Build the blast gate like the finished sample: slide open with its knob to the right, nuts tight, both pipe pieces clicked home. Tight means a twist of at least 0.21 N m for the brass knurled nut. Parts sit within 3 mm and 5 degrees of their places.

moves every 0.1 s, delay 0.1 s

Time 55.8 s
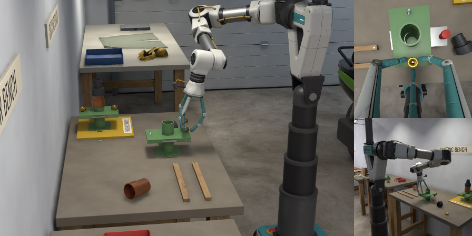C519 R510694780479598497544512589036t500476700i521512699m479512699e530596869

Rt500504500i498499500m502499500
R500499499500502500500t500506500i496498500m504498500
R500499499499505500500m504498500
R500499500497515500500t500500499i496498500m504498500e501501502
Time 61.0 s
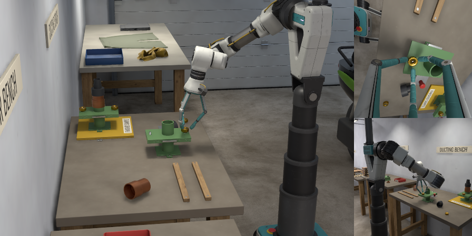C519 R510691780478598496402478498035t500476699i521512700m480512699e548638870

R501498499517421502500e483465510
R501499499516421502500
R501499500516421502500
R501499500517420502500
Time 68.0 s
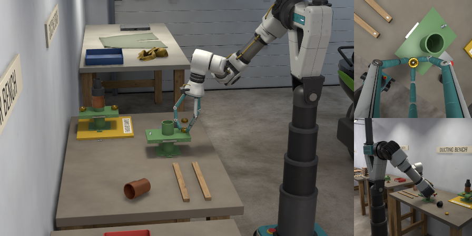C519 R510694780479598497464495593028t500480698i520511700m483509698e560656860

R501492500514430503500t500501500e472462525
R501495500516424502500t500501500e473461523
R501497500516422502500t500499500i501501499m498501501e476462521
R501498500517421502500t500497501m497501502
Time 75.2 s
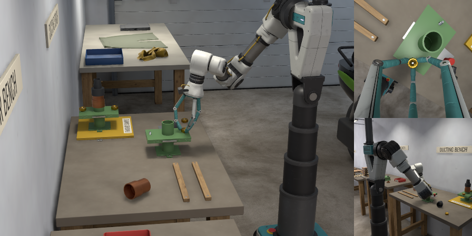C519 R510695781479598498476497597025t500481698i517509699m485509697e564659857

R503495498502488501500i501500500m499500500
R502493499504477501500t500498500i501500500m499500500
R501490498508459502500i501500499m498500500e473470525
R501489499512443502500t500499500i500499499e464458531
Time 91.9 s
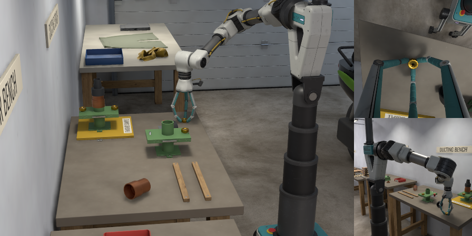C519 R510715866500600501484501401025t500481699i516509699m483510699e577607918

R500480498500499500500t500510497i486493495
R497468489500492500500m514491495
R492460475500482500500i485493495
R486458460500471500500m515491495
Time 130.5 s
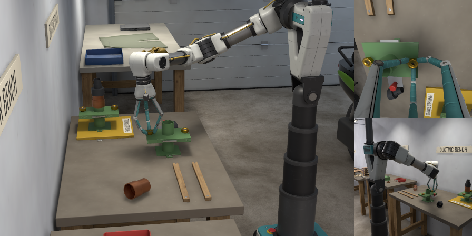C519 R474696775509600501410508543025t500481698i516509698m484511699e533627840

R504501500
hold
hold
hold
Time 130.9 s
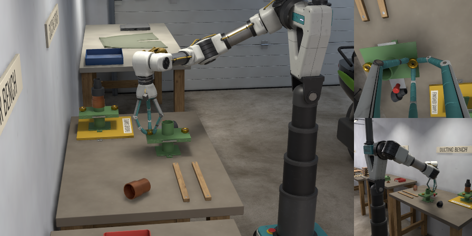C519 R474696776506600501413505550024t500481698i516509698m484510699e533628841

Rt500519493i475487490m521477488
Rt500531487i461479481m535469478
R504501500500501500500t500534485i458477478m538467475
R504501500501504500500
R503500500501508500500m538467475
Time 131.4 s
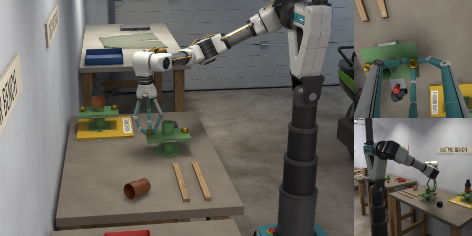C519 R474696775506600501414505550023t500482698i514510698m485510699e533628841

R503500500502513499500
R503500500502516499500
R503500500502518499500
R504500500501519500500
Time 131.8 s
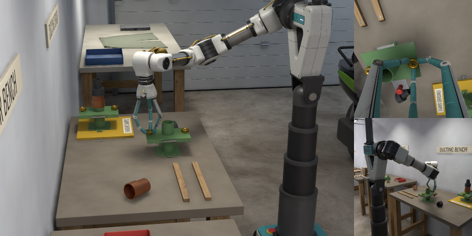C519 R474696775506600501420504560023t500483698i514510698m485510699e534628840

R504500500501519500500
R504500500502519500500
R503500500502519499500
R503500500502519499500
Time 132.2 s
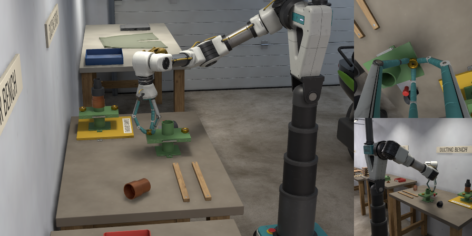C519 R474696776506600501432504573023t500482698i515509698m485511699e535630840

R503500500502519499500t500533486i459478479m536465475
R503500500502520500500e501502498
R503500499502520500500i457481479m535464475
R503500499502520500500
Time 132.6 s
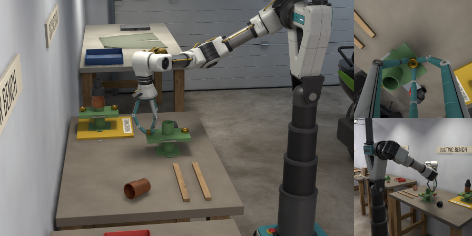C519 R474696776507600501450502587023t500482698i517507698m487511699e535631839

R503500499502519500500m533463475
R503500499502517499500
R502500499501514499500i456484479m532462475
R502500499501511498500
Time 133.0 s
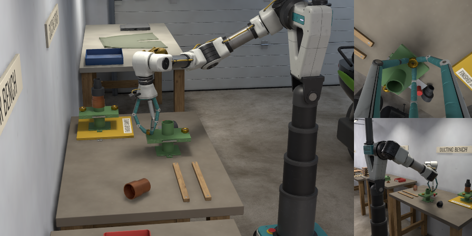C519 R474696776507600501469501595023t500482698i517506698m488511698e536632838

R502500499501509498500i455486479m531460475
R502500498501508497500
R502500498502507497500
R502500499502507498500t501534486i455487480m530458475
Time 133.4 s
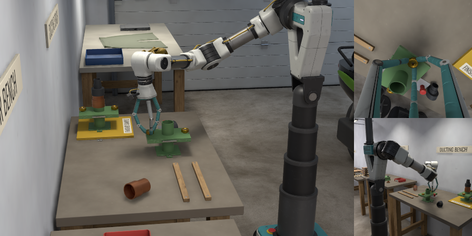C519 R474696776508600501479501598023t500482698i518506698m489512698e536632837

R501499499500500500500
Rt501534486i454488480m530457474
hold
hold
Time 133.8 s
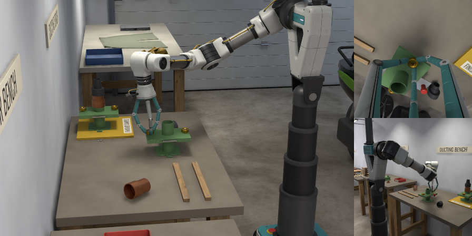C519 R474696776509600501480501598023t500481698i517506698m488511699e536632836

Rt501534486i455489480m530456474
Rt501531488i461484483m532462476
Rt500514495i481495494m515485492
Rt500499500i500500501m499500500
Ri500501500m499500500
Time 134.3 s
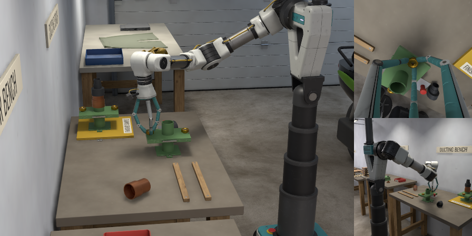C519 R474696776509600501479501598024t500481698i518507698m488512699e536632836

Rt500498500i500501500m498500500
Rt500499500i500501500m498499500
Rt500499500
hold
Ri500500499
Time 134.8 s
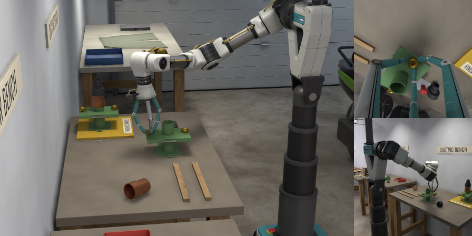C519 R474696776509600501480501598029t500478698i519509699m485513699e536632836

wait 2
Rm500499499
hold
R502498499t500499500i501500500m499499499
R501489499t500492501i506504501m489503500
R500477499500499500500t500485501i511508501m481507500
R500470491497489502500t500482501i515511501m481508501
R502470480494475505500t500489501m489505501
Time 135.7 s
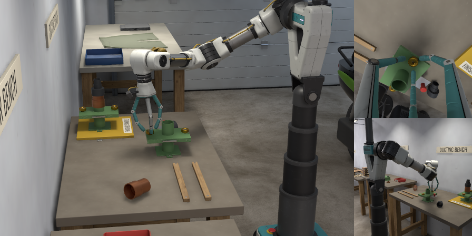C519 R474692776509600501480501598053t500466699i527514699m471518699e535632836

R505479469490461508500
R508490462489451511500e499497508
R510500459489446513500
R510505457490444515500
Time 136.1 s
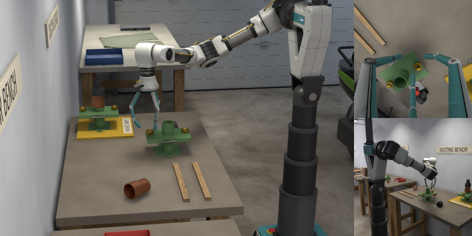C519 R474686768503600495448506585070t500459700i536520699m464521699e534630837

R511507456491444516500
R511508456492444518500
R511508456494444520500
R511508457495444522500e501501505
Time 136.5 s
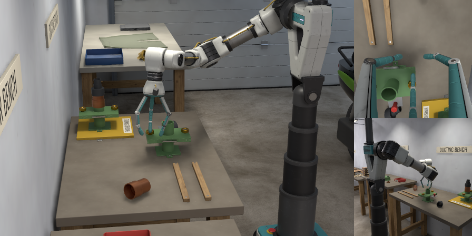C519 R476689752491598482406498533070t500459700i536520699m464521700e535631839

R511508456497445524500e500500503
R510508456498445525500e499499502
R510508456500446527500e499499499
R511508456501447528500
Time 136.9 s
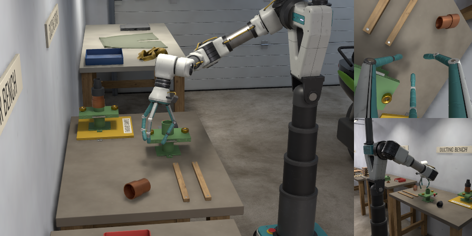C519 R478691737481594471407473475070t500459700i536520699m464521700e535631839

R511508456503448530500
R511509456504449532500
R510509456505450534500
R510509456507451535500
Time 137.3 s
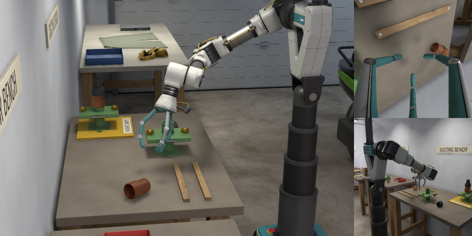C519 R480694725472588461441453435070t500459700i536520699m464521700e535631838

R511509456508453536500e497494485
R511509456510454537500
R511509456511456539500
R510509456512457540500
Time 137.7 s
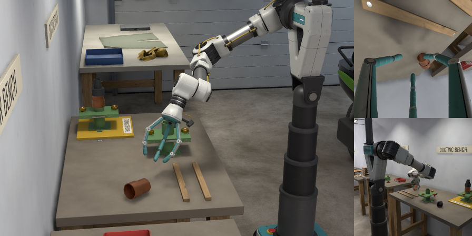C519 R482696709462578451509450414070t500459700i536520699m464521700e534629833

R511509456513459541500
R510509457514462541500
R509508462512468536500
R508506470510475530500
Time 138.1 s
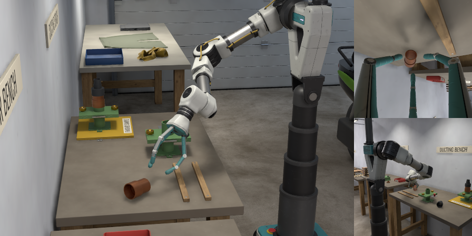C519 R484699695453567443562479425070t500459700i536520699m464521700e534629824

R506504480507483520500
hold
R502500495502496505500
hold
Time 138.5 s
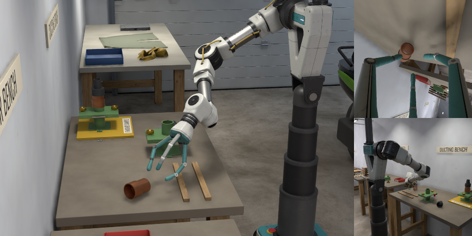C519 R485700688450561439577499437070t500459700i536520699m464521700e536629818

hold
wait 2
Rt500494500i495498501m503498500
Rt500473500i486492501m515491501
Rt500473500i486492501
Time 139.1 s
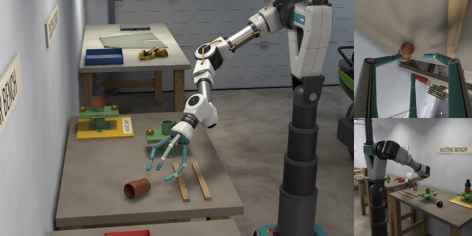C519 R485700688450561439578500437070t500457700i535520699m464521700e536629818

Rt500480499i485491500m515491500
Ri489494499m511494499
hold
Rt500499500
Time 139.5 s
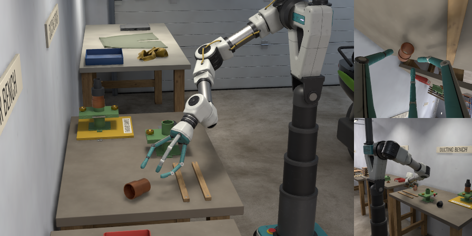C519 R485700688450561439578500437063t500430699i519511700m481511700e536630818

Ri499499500
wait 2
R496506494
R491513488
R485520482
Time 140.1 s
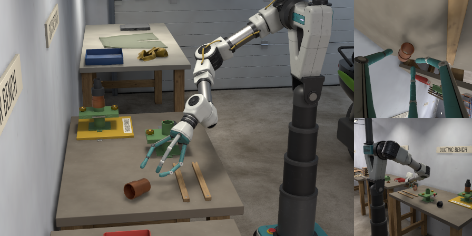C519 R485700688450561439578500437056t500428699i513508699m486508700e536630818

R483522478499500500500
R483522478
R485520480
R486515486
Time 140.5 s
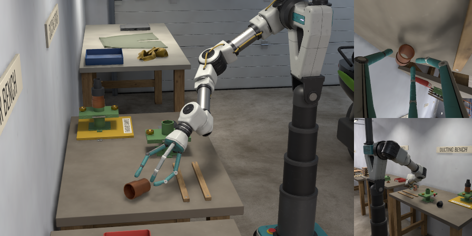C519 R480706683450561438578500437056t500428699i513508699m486508700e540633809

R488510493
R491505497
hold
hold
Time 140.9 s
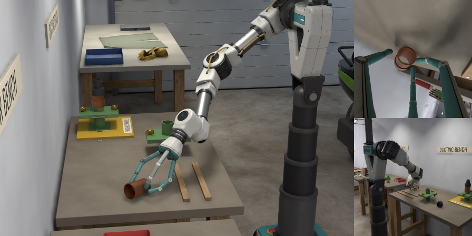C519 R475711678450561438578500437056t500428699i513508699m486508700e544635802

hold
hold
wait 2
Rt500526501
Rt500527501
